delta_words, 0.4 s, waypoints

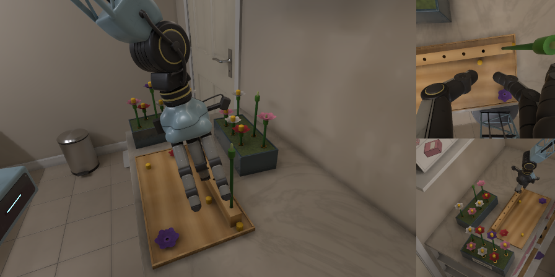R -30 331 426, 21 98 2, 17 -2 -98, 27, tips 0 -26 176, 30 117 164, 0 24 178, -30 124 157. Camera 479, -3 51 86, 100 5 0

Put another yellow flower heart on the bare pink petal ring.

R right 5 down 71 away 15 cw 2 tipright 3 open 1t500500501i500505496m500500501r500501499
